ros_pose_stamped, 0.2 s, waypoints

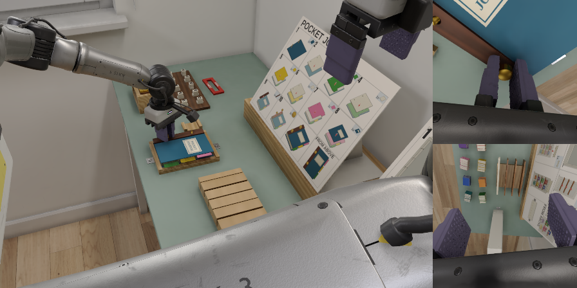R 544 33 543, -2 13 -99, 95 30 2, 94. L 367 601 54, 0 0 -100, -83 -55 0, 16. Base. Camera 232 -346 768, 23 75 -62, 96 -30 0
right_pose: {position: {x: 0.5441, y: 0.0332, z: 0.5435}, orientation: {x: -0.589, y: -0.806, z: -0.047, w: 0.048}}
right_gripper: {position: 0.0940}
left_pose: {position: {x: 0.3674, y: 0.6005, z: 0.0538}, orientation: {x: 0.881, y: -0.472, z: 0.003, w: 0.000}}
left_gripper: {position: 0.0165}
base: {forward: 0.0000, left: 0.0000, turn_left: 0.000}

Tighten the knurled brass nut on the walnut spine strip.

right_pose: {position: {x: 0.5437, y: 0.0329, z: 0.5432}, orientation: {x: -0.589, y: -0.806, z: -0.047, w: 0.048}}
left_pose: {position: {x: 0.3667, y: 0.6009, z: 0.0539}, orientation: {x: 0.732, y: -0.681, z: -0.002, w: 0.002}}
left_gripper: {position: 0.0003}
base: {forward: 0.0000, left: -0.0001, turn_left: 0.000}
